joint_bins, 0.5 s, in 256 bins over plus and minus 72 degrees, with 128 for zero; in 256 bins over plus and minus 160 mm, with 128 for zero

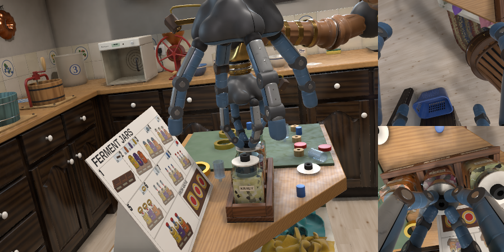R joints -2 4 -2 95 1 -99 -2, 566 -201 159, -1 2 -100, 99 11 0, 22, tips 0 -19 179, 21 0 180, 0 22 179, -21 0 179. L joints -12 27 10 89 -5 -116 90, 711 192 345, 0 0 -100, 0 -100 0, 195, tips 0 110 179, 110 0 179, 0 -110 179, -110 0 179. Torso joints 690. Base. Camera 912 736 491, -19 -94 -26, -96 24 -14

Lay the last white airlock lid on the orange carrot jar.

128 128 128 128 128 128 128 49 128 121 128 133 128 128 128 132 128 123 128 128 128 128 128 128 128 128 128 255 128 128 128 128 128 128 128 128 128 128 128 128 128 128 128 128
